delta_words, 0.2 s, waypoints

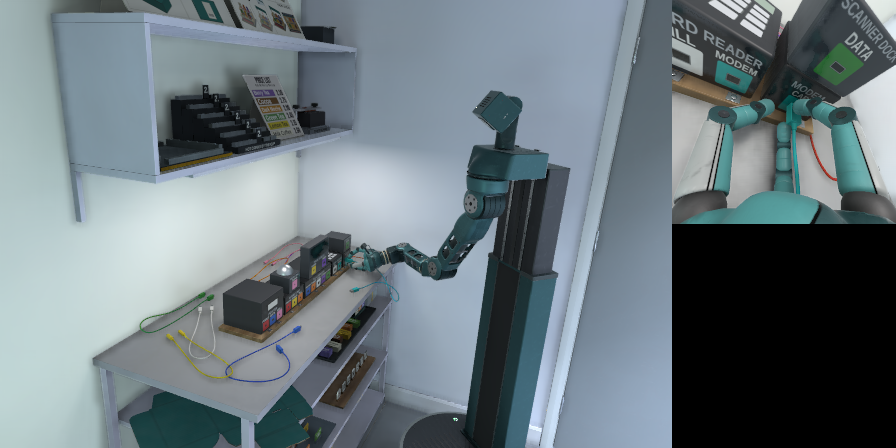R 95 792 1990, -79 32 53, 54 -7 84, 26, tips 0 -22 153, 19 11 152, -18 10 152. Base. Camera 1671, 1 30 95, 100 -4 0

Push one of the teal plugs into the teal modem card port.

R right 10 up 1 near 4 tipnear 2 tipright 5 open 4t500500500i501501500m498501500 B500500500
